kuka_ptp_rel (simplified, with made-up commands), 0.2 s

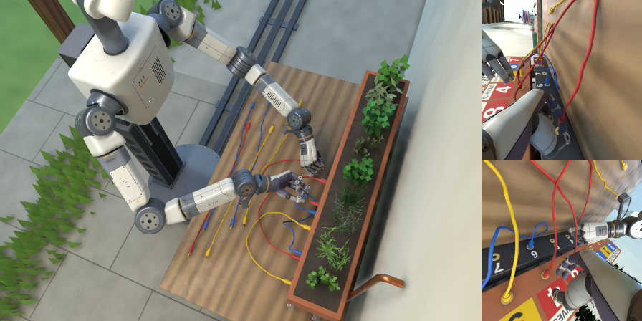R joints 41 30 -53 90 26 -35 -86, 704 -111 172, 98 -9 -16, -1 84 -54, 26, tips 15 26 124, 24 67 125, 6 68 125, -10 40 66, -21 39 60. L joints 41 15 -47 57 71 -31 -100, 714 68 31, 73 0 -69, 0 100 0, 3, tips 18 -33 107, 18 -58 109, 7 -45 63, -10 -43 56, -22 -42 51. Torso joints 779. Base. Camera 799 -553 1422, -26 35 -90, 91 40 -10

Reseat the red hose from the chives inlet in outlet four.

R: PTP_REL {A1 -0.12, A2 0.02, A3 0.10, A4 0.36, A5 -0.28, A6 -0.24, A7 0.15}
R: GRIP(26.2)
L: PTP_REL {A1 2.23, A2 -1.76, A3 0.75, A4 -4.86, A5 3.69, A6 -1.96, A7 -4.47}
L: GRIP(0.0)
L: SET_index({index_x 0.1, index_y 0.0, index_z -0.9})
